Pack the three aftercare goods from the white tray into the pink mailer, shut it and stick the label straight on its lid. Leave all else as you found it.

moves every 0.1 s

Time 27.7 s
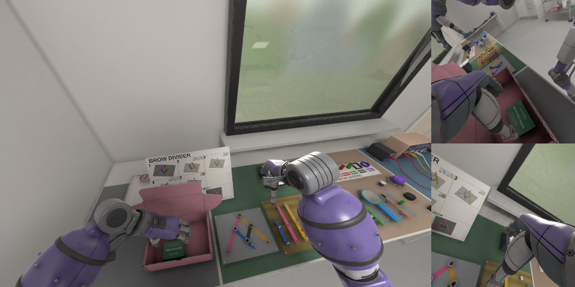C540 R545607324500600500503500600096t515488623i521606624m504606625r487607622e577603248 L465638291501600499401501485080t515501624i521406626m504406625r487405622e410600226

L514449505496502496500e501500528
L515450506496502496500e504499532
L516449508497501496500e506499536
L515451508497501495500e507497536
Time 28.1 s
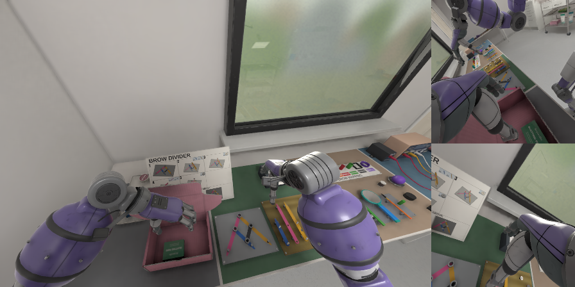C540 R545607324500600500503500600096t515488623i521606624m504606625r487607622e576603248 L471616293507600494401506487080t515501624i521406626m504406625r487405622e411600239

L513450510498501495500e505494538
L510450512500500495500e496484537
L505453514502498494500e492482532
L498452518505497493500e495484528
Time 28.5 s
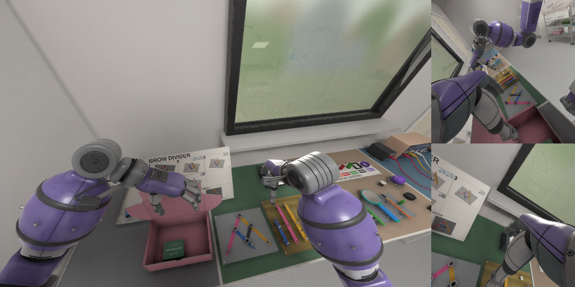C540 R545607324500600500503500600096t515488623i521606624m504606625r487607622e576603248 L476594299514599494402513487080t515501624i521406626m504406625r487405622e410594255

L488460521508496494500
L479467524511494494500
L470481525512492495500
L462493524513492496500
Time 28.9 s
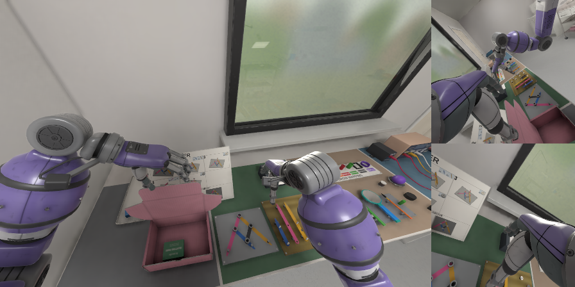C540 R545607323500600500503500600096t515488623i521606624m504606625r487607622e576603248 L468580309522597510405524482080t515501624i521406626m504406625r487405622e407590258

L458506523513492498500e492506474
L457516520512492499500
L459525517509492501500
L460531514507492502500
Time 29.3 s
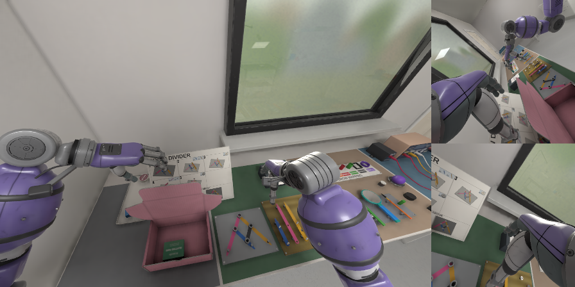C540 R545607324500600500503500600096t515488623i521606624m504606625r487607622e576603248 L452583317523593527408530476080t515501624i521406626m504406625r487405622e404593246

L463536512505493503500
L466539509502495504500
L468541507500495505500e503506484
L470543506499495505500e504505487
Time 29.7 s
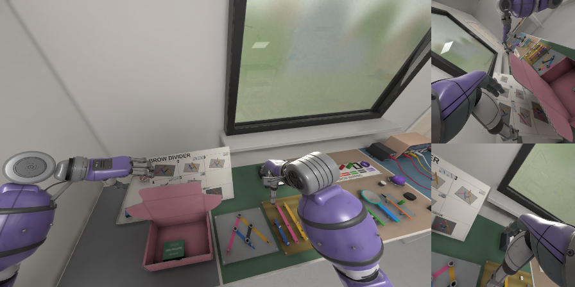C540 R545607323500600500503500600096t515488623i521606624m504606625r487607622e577603248 L434601323515593534409526469080t515501624i521406626m504406625r487405622e405595237

L472544504498496506500e503503490
L472545503497496506500
L474546502496496506500
L476546502495496507500
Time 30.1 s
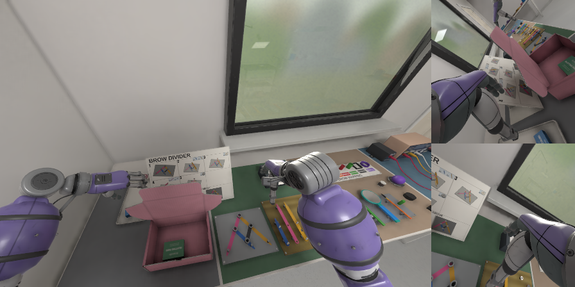C540 R545607324500600500503500600096t515488623i521606624m504606625r487607622e577603248 L422621324506595530409518462080t515501624i521406626m504406625r487405622e406597234

L478544501494497507500
L480541501494497507500
L485531500495497505500
L491519500496498504500
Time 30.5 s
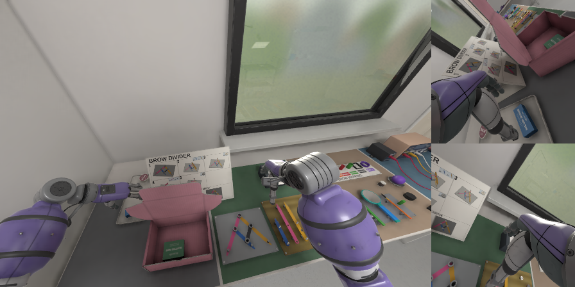C540 R545607324500600500503500600096t515488623i521606624m504606625r487607622e577603248 L413638324497597522410507457080t515501624i521406626m504406625r487405622e406596235

L496509500
hold
hold
L500505500
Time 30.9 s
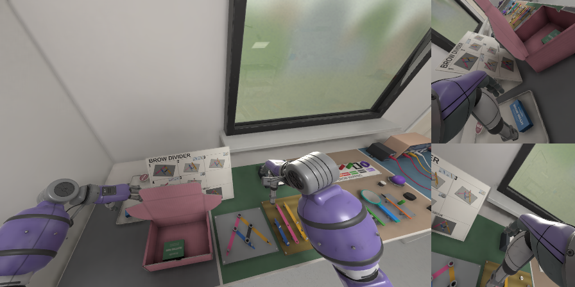C540 R545607324500600500503500600096t515488623i521606624m504606625r487607622e576603248 L412640324494598520410504457080t515501624i521406626m504406625r487405622e406596236

L500512500
L501519499
L500523499
L500523499
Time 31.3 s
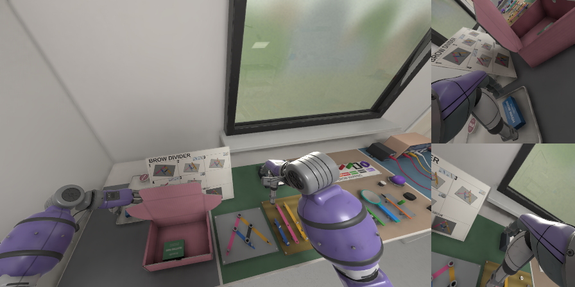C540 R545607324500600500503500600096t515488623i521606624m504606625r487607622e576603248 L412649324494598520410504456080t515501624i521406626m504406625r487405622e407598236

L500519500
L500512500
L500508500
hold
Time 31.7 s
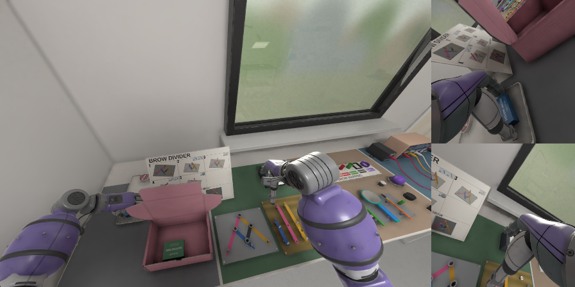C540 R545607324500600500503500600096t515488623i521606624m504606625r487607622e576603248 L412654324494598520410504457080t515501624i521406626m504406625r487405622e409599236

hold
Lt500498500i500502500m500503500r500503500
Lt500492500i500508500m500508500r500508500
Lt500488500i500511500m500511500r500511500
Lt500496500i500502500m500501500r500505500
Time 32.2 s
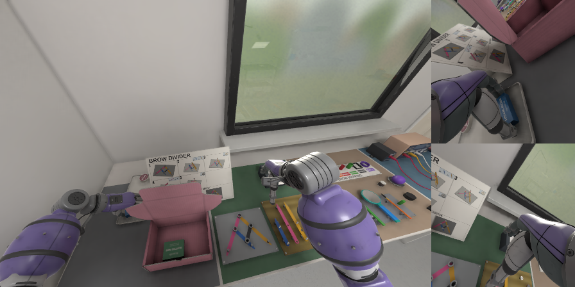C540 R545607324500600500503500600096t515488623i521606624m504606625r487607622e576603248 L412654324494598520410504457070t515496625i521411626m504411625r487411622e409599237

Lt500501500i500499500m500501500
Lt500497500i500502500m500501500r500504500
Lt500492500i500506500m500504500r500503500
Lt500488500i500507500m500504500r500504500
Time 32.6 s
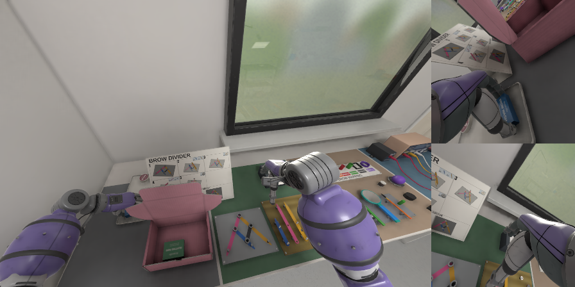C540 R545607324500600500503500600096t515488623i521606624m504606625r487607622e576603248 L412654324494598520410504457065t515493625i521414626m504414625r487417622e409599236

hold
Lt500488500i500507500m500505500r500502500
Lm500505499
Lt501489499
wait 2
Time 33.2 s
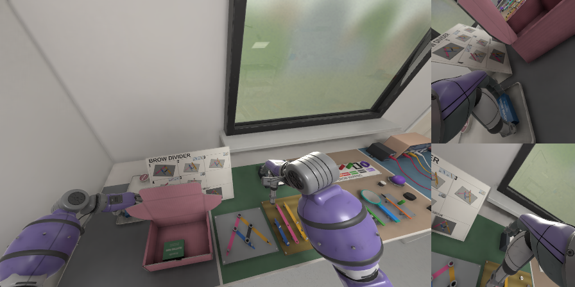C540 R545607324500600500503500600096t515488623i521606624m504606625r487607622e576603248 L412654324494598520410504457063t515492624i521415626m504414625r487419622e409599236

L500496499501499500500
L500491496502499500500
L500487487504498502500e502504477
L501486477508496503500
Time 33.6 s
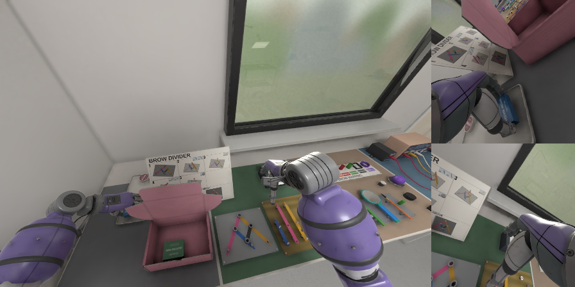C540 R545607324500600500503500600096t515488623i521606624m504606625r487607622e576603248 L412651323494597522411504456063t516492624i521415626m504414625r487419622e409599232

L503489464511495503500
L503492455513494503500
L507493450513495503500
L511491451511497503500
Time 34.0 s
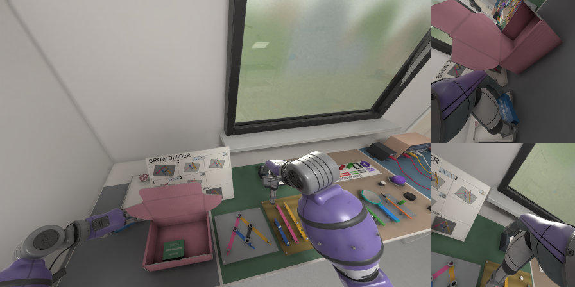C540 R545607324500600500503500600096t515488623i521606624m504606625r487607622e577603248 L414646304486591539414509449063t516492624i521415626m504414625r487419622e416600205

L517486457508501501500e524490449
L523480466504504499500
L531475480499508497500
L536474493495511497500
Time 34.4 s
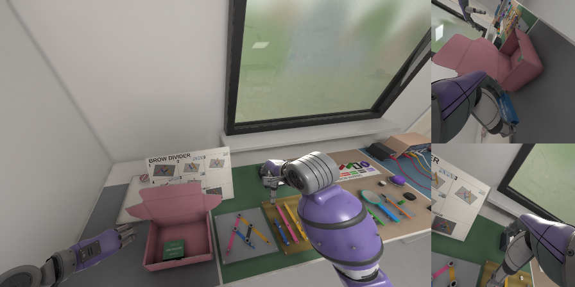C540 R545607324500600500503500600096t515488623i521606624m504606625r487607622e576603248 L424638290488588546412512454063t516492624i521415626m504414625r487419622e422595188

L540476504492512497500
L543480511490513497500e481508533
L545487515489513498500e484512544
L546493518489513500500e489514551
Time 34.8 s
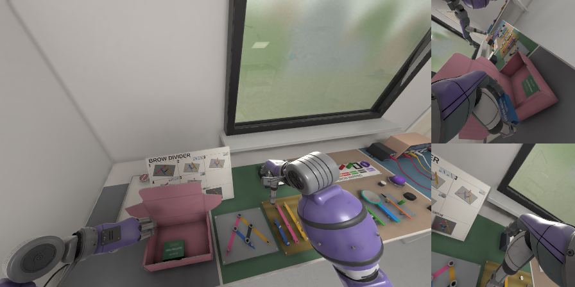C540 R545607323500600500503500600096t515488623i521606624m504606625r487607622e576603248 L442629293499594535405510470063t516492624i521415626m504414625r487419622e415597200

L544499519490512501500
L539503517492510501500
L528504513494507501500
L519503509496505501500
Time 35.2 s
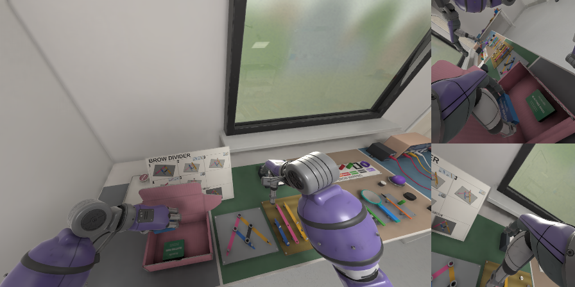C540 R545607323500600500503500600096t515488623i521606624m504606625r487607622e576603248 L459630299501597523402505483063t516492624i521415626m504414625r487419622e414602220

L509502504
L503500501500501500500
hold
hold
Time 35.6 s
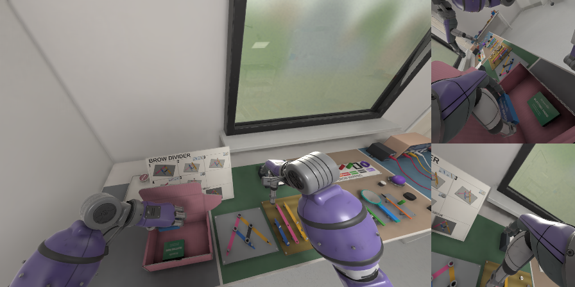C540 R545607324500600500503500600096t515488623i521606624m504606625r487607622e576603248 L461631301501598521401504486063t516492624i521415626m504414625r487419622e415603223

L499506500
L500514500
L500524500
L500532500e509504492
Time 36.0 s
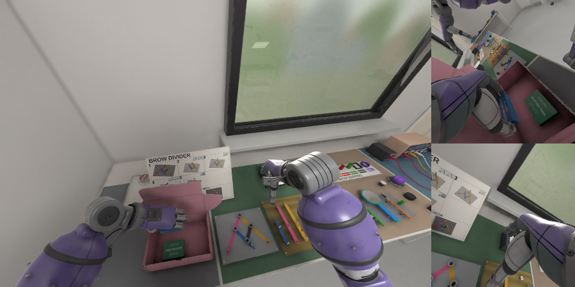C540 R545607324500600500503500600096t515488623i521606624m504606625r487607622e576603248 L461635301501598521401504486063t516492624i521415626m504414625r487419622e416603222

L500535500e511505492
L500535499
L500528500
L500520500
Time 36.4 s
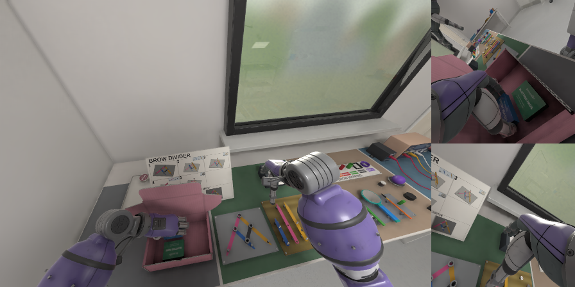C540 R545607324500600500503500600096t515488623i521606624m504606625r487607622e576603248 L461650300501598521401504486063t516492624i521415626m504414625r487419622e419605219

L500511500
L500506500t500492500i499505500m500503500
Lt500497500i500502500m500501500
Lt500501500i500499500m500499500r500499500
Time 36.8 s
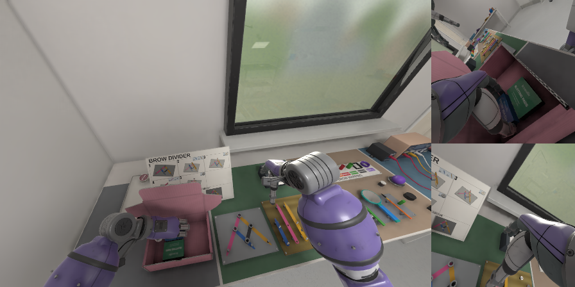C540 R545607324500600500503500600096t515488623i521606624m504606625r487607622e576603248 L461654301501598521401504486063t516492624i521415626m504414625r487419622e420605219

Lt500501500i500499500m500499500r500498500
Lt500502500i500498500m500498500r500497500
Lt500502500i500497500m500497500r500497500
Lt500504500i500496500m500496500r500496500
Lr500494500
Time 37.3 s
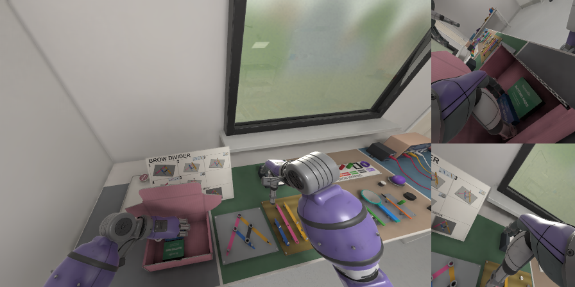C540 R545607324500600500503500600096t515488623i521606624m504606625r487607622e576603248 L461654301501598521401504486072t516497624i521410626m504410625r487415622e420605219

Lr500493500
hold
hold
hold
L500493500t499500500
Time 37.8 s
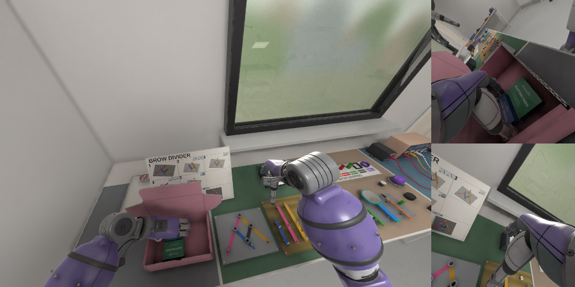C540 R545607324500600500503500600096t515488623i521606624m504606625r487607622e576603248 L461654301501598521401504486074t516498624i521409626m504409625r487409622e420605219

L499484499
L497472498500498499500
L494464496500496499500e493496494
L485465491500492499500e493494485
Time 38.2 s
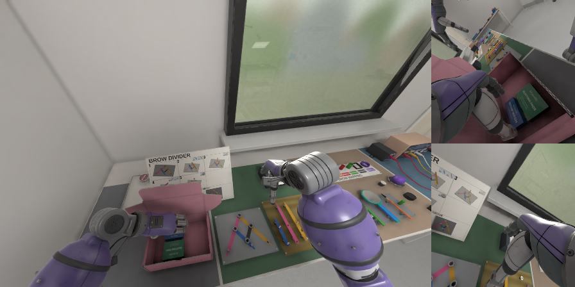C540 R545607324500600500503500600096t515488623i521606624m504606625r487607622e576603248 L460645300501598522401505484074t515498624i521409626m504409625r487409622e417604218

L475471486500488498500t500499500e492491474
L466480482501485497500e493488464
L461490480501483497500t500498500i500502500m500502500r500502500e497487459
L457496480501482498500t500496500m500501500e502487459
